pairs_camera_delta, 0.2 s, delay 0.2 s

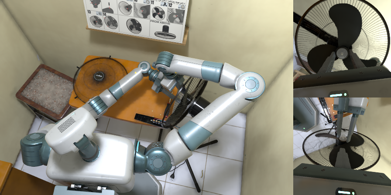R 179 -31 1302, 40 44 80, 63 -77 11, 0. L 187 -9 1410, 77 58 -28, 41 -78 -47, 59. Base. Camera 2259, -3 -44 -90

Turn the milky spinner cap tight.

R: position x=+0 y=+1 z=+0 rotation rx=+0.0 ry=+0.1 rz=+0.0 | L: position x=-1 y=-1 z=+1 rotation rx=-46.1 ry=-34.7 rz=+16.4 grip=-1 | base forward=+0 left=+0 turn_left=+0.0
